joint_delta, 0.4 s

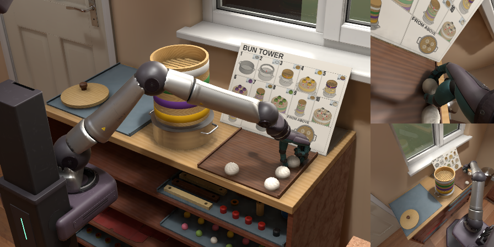R joints 50 49 -5 63 28 35 -46, 522 -517 25, -4 -8 -100, 90 -43 0, 40, tips 15 18 124, 24 73 125, 7 73 125, -10 40 64, -21 39 57. Torso joints 500. Base. Camera -808 -1115 1045, 68 52 -52, 59 -81 -5

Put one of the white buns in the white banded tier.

R499449511510490548485484t501505499i499496499m500498500r500501497l500501497 B500500500
